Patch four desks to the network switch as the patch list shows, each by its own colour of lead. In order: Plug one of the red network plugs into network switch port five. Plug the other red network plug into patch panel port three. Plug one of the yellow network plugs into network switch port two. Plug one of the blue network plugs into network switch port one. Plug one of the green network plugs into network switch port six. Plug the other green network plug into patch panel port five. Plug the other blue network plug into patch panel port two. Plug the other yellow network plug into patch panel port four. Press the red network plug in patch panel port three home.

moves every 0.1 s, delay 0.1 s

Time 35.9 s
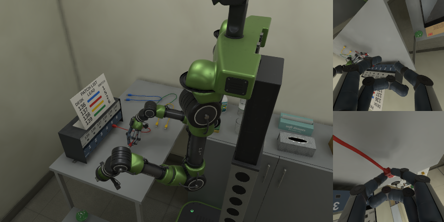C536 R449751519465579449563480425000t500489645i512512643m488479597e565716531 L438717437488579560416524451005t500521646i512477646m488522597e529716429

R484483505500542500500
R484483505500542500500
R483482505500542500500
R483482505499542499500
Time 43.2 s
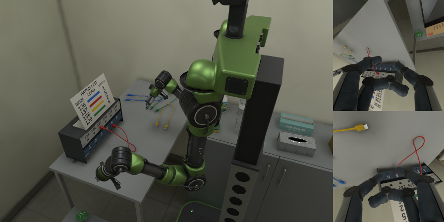C536 R475721572447584488485477404004t500480645i512523647m488479597e567716534 L438717437488579560416524451005t500521646i512477646m488522597e529716429

R560493544499480505500
R559493544499480505500
R556494541499482505500
R549495536500484505500
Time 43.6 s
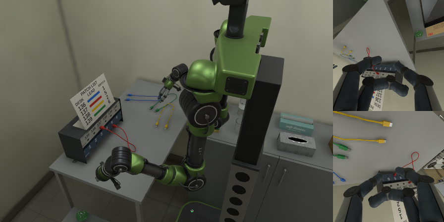C536 R495719586447581474509475404004t500480645i512523647m488479597e575716531 L438717437488579560416524451005t500521646i512477646m488522597e529716429

R534497525500489504500
hold
hold
R502499500
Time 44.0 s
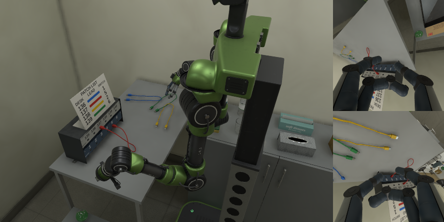C536 R505718594447578467522476406004t500480645i512523647m488479597e574716532 L438717437488579560416524451005t500521646i512477646m488522597e529716429

R501499499
hold
R501501499 L501501500
R501507500e500508500 L501507500e500508500
R501516500e500517500 L501516500e500517500
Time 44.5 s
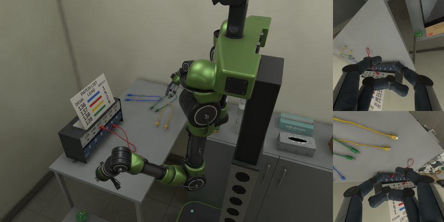C536 R505718594447579467522476406004t500480645i512523647m488479597e574716532 L438717437488579560416524451005t500521646i512477646m488522597e529716429

R501526500e500524499 L501526499e501524500
R501531499e501527497 L501531499e503527501
R501531499e501527497 L501531499e503527501
R501529499e501527498 L501528500e502527500
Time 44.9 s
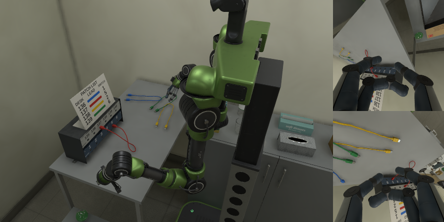C536 R505725594447579468522476406004t500480645i512523647m488479597e574723531 L438725437488579560416524451005t500521646i512477646m488522597e530723430

R501526500e500527500 L501526500e500527500
R501526500e500527500 L501526500e500527500
R501524500e499527501 L501524499e499527500
R501518499e498526504 L501518499e496526499
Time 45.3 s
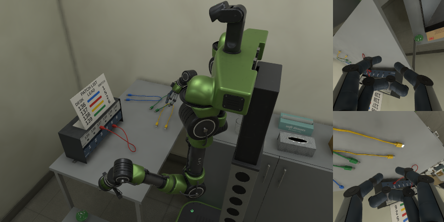C536 R505735594447579467522476406004t500480645i512523647m488479597e574732531 L438735437488579560416524451005t500521646i512477646m488522597e530732430

R501510499 L501510499
hold
R501500500
hold
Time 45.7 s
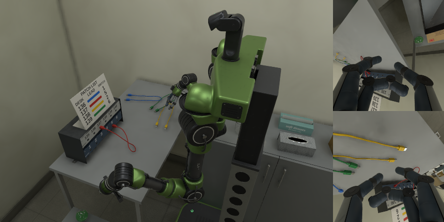C536 R505740593447579467522476406004t500480645i512523647m488479597e574738532 L438739437488579560416524451005t500521646i512477646m488522597e529738429

hold
hold
R493505494501492500500
R484510487502484500500
R474516479503475501500
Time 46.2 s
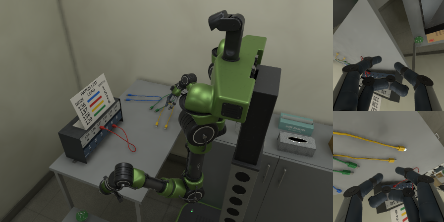C536 R504740593449579466526476406004t500480645i512523647m488479597e574738532 L438739437488579560416524451005t500521646i512477646m488522597e529738429

R468519474503470502500
R465524471502466503500
R465527471501466504500
R472530476500472505500
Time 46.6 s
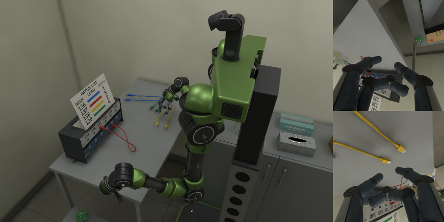C536 R494747584462579452557479421004t500480645i512523647m488479597e572738535 L438739437488579560416524451005t500521646i512477646m488522597e529738429

R480530483499480505500
R490522490
hold
hold
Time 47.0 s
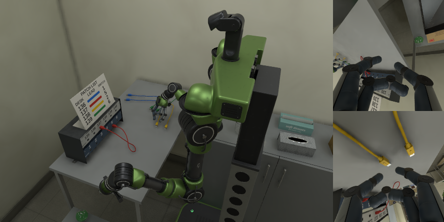C536 R487756578471577444574482436004t500480645i512523647m488479597e570738537 L438739437488579560416524451005t500521646i512477646m488522597e529738429

hold
hold
R500509500500499500500
R499518501
R500523501500498499500 L501499500
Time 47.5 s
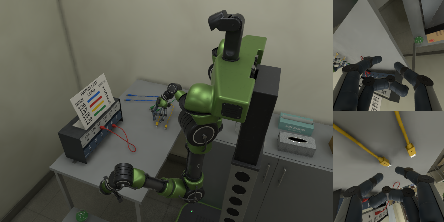C536 R487757578470577444574482436004t500480645i512523647m488479597e570738536 L438739437488579560416524451005t500521646i512477646m488522597e529738429

R500521500
R501513500
hold
hold
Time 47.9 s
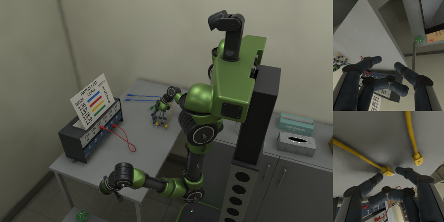C536 R486764579472578443575481437004t500480645i512523647m488479597e570738536 L438739437488579560416524451005t500521646i512477646m488522597e529738429

R501501499t500499501
Rt500498501
Rt500498502
R501501499500500500500t500499501i500486499
Rt500504500i500480493
Rt500521494i500480492
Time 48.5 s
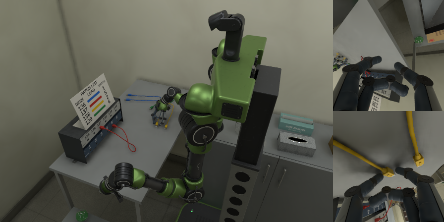C536 R486764579472578444575482437003t500480646i512521647m488479597e570738536 L438739437488579560416524451005t500521646i512477646m488522597e529738429

Rt500523492i500481491
Ri500482490
Ri500481490
Rt500514494i500480489
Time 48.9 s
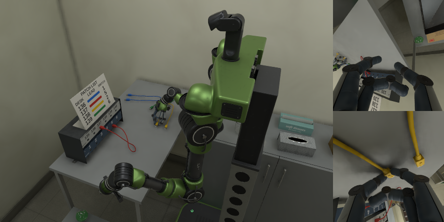C536 R486765579472578444575482437000t500489644i512512644m488479597e570738535 L438739437488579560416524451005t500521646i512477646m488522597e529738429

hold
hold
Ri500480490
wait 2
Rt500515494i500481490
Rt500518492
hold
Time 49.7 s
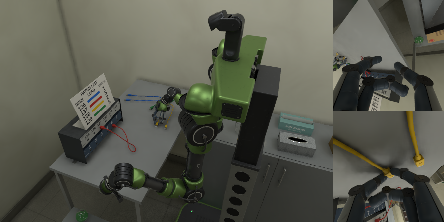C536 R486765578472578444575481437000t500489645i512512644m488479597e570738535 L438739437488579560416524451005t500521646i512477646m488522597e529738429

hold
Rt500516493
hold
hold
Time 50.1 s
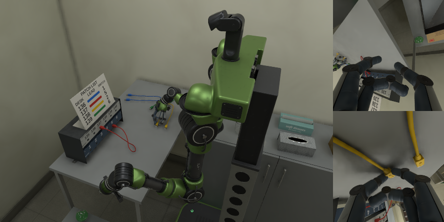C536 R486765578472578444575481437000t500490644i512514644m488479597e570738535 L438739437488579560416524451005t500521646i512477646m488522597e529738429

hold
hold
R500486498500501500500
R497473494500503500500
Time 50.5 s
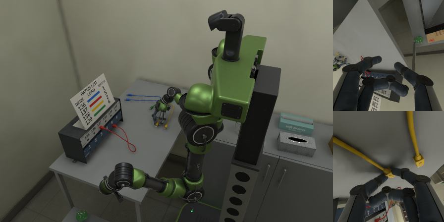C536 R486765578472578444575481437000t500490644i512514644m488479597e570738535 L438739437488579560416524451005t500521646i512477646m488522597e529738429

R487470480500511500500
R477478465500519499500
R469488453499527499500
R464493449499532499500
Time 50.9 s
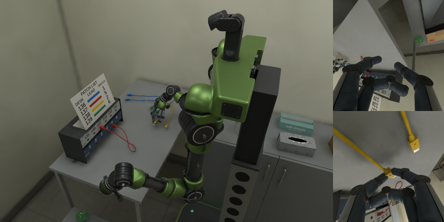C536 R482757573467578447568481430000t500491644i512514644m488479597e572738534 L438739437488579560416524451005t500521646i512477646m488522597e529738429

R463496449499536499500
R463496451499538499500
R464496454499538500500
R464495456499538500500
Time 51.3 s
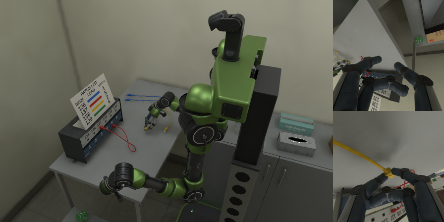C536 R470756557451579462536479409000t500491644i512514644m488479597e577738530 L438739437488579560416524451005t500521646i512477646m488522597e529738429

R464496457498538500500
R463496456498539500500
R462496456498539500500
R460495455497539500500
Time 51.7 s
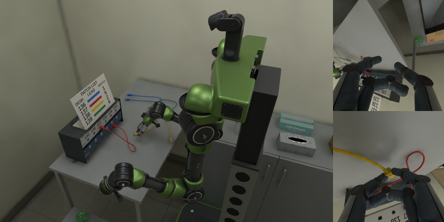C536 R457755543440579486493477403000t500491644i512514644m488479597e569738531 L438739437488579560416524451005t500521646i512477646m488522597e529738429

R457495455496537502500
R455495455495535505500
R452496457496532508500
R450496460497527508500
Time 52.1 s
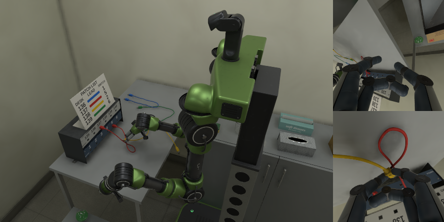C536 R442754528437577510453473416000t500491644i512514644m488479597e548734525 L438739437488579560416524451005t500521646i512477646m488522597e529738429

R447497468497519504500
R445497477497512499500
R449499490498506494500
R458500500501502492500
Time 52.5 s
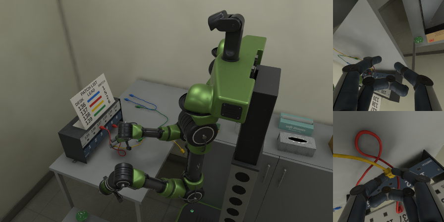C536 R424753517438574525435468431000t500491644i512514644m488479597e528725516 L438739436488579560416524451005t500521646i512477646m488522597e529738429

R474501504
hold
R498499501500500499500
hold
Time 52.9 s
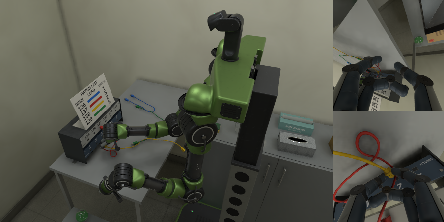C536 R412753517444578527431474432000t500491645i512514644m488479597e515715514 L437739437488579560416524451005t500521646i512477646m488522597e529738429

hold
hold
R497500502499503498500
R494499504498505497500
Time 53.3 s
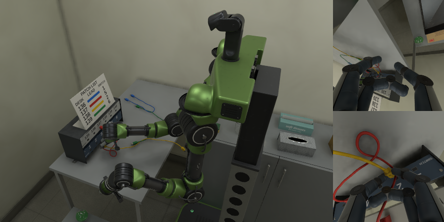C536 R412753517444579527431474433000t500491645i512514644m488479597e514715514 L438739436488579560416524451005t500521646i512477646m488522597e529738429

R490498506498507496500
R490498506498506497500
R490498506
R492499505
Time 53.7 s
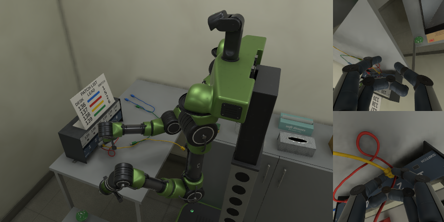C536 R409753519449581529426475438000t500490645i512514644m488479597e509709514 L438739436488579560416524451005t500521646i512477646m488522597e529738429

R493499504
R494499503
R496499503
hold
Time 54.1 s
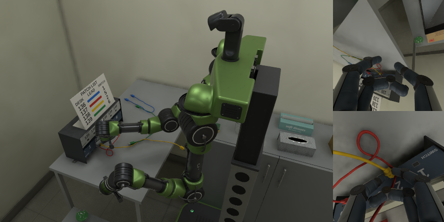C536 R407753520450581529425475439000t500490645i512514644m488479597e506706514 L438739436488579560416524451005t500521646i512477646m488522597e529738429

hold
hold
R496500502
R493500504
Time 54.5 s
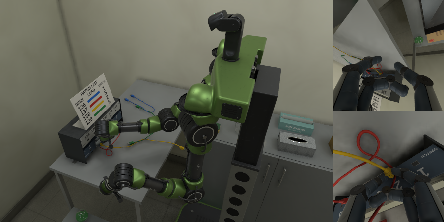C536 R406753520450582529425475439000t500490645i512514644m488479597e505706514 L438739436488579560416524451005t500521646i512477646m488522597e529738429

R491500505
R490499506
R490499506
R489500506
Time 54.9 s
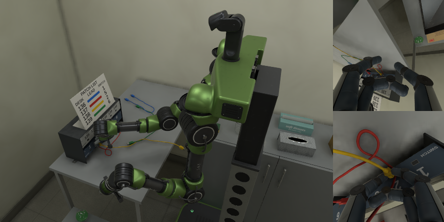C536 R405753521450582529425476439000t500490645i512513643m488478596e503704514 L438739436488579560416524451005t500521646i512477646m488522597e529738429

R490500506
R495500504
R500500502
R504500501
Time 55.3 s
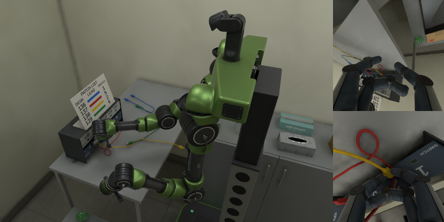C536 R403753521450582528425476439000t500489645i512512643m488478596e501701514 L438739436488579560416524451005t500521646i512477646m488522597e529738429

R505500500
hold
hold
hold
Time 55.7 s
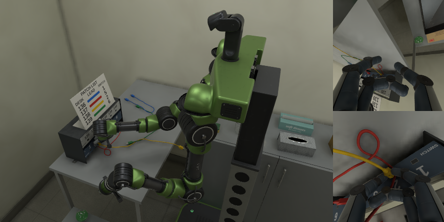C536 R404753521450581529425475439000t500490645i512513643m488478596e503704514 L437739437488579560416524451005t500521646i512477646m488522597e529738429

Rt500499499i500500498
Rt500485500i500509498
Rt500487498
Rt500487498i500509497
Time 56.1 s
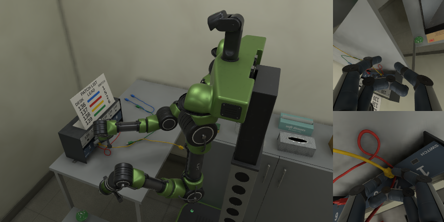C536 R404753521450581529425475439000t500487645i512515642m488478596e503704514 L438739436488579560416524451005t500521646i512477646m488522597e529738429

R501499501500501500500t500496500i500509502m500500501
Rt500501502i500504504
Rt500503502i500498504
Ri500497503
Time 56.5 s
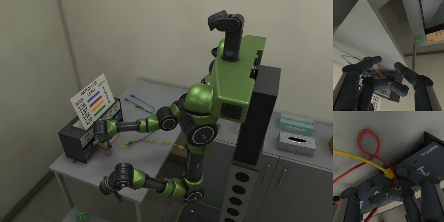C536 R404753521450581529425475439009t500476644i512525642m488478597e503704514 L438739436488579560416524451005t500521646i512477646m488522597e529738429

Ri500498503
Ri500500502
hold
hold
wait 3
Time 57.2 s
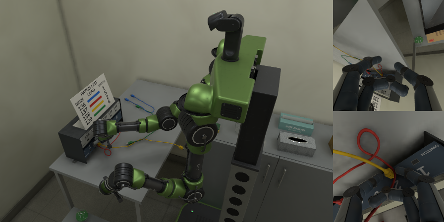C536 R404753521450582529424475439005t500479645i512523646m488478597e503704514 L438739436488579560416524451005t500521646i512477646m488522597e529738429

R502499502
hold
hold
R501499501
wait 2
R512490496500500508500
R523480492500500516500
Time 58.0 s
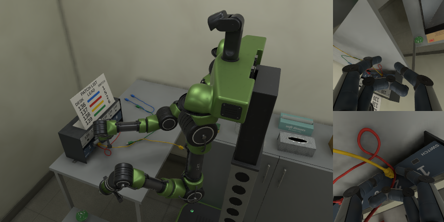C536 R404753522450582529424475439005t500479645i512523646m488478597e503704514 L438739436488579560416524451005t500521646i512477646m488522597e529738429

R533464489502500524500
R535448489504500528500
R534438494507500529500
R531434502509501528500
